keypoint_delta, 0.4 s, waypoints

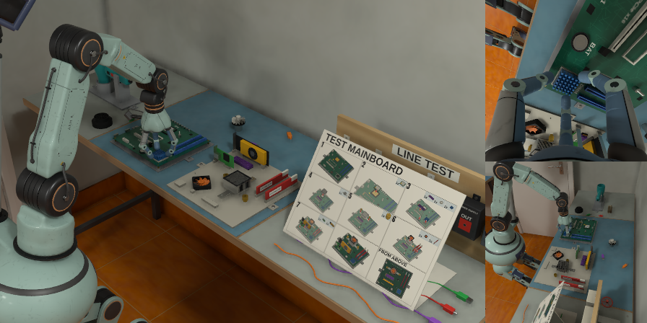R -269 1113 1797, 1 100 1, 71 -1 70, 45, tips 0 -30 147, 27 15 147, -27 15 146. Base. Camera 1148, 0 54 84, 100 0 0

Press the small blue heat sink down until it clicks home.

R500490498496501498503501504t500500500i500500500m500500500 B499500500
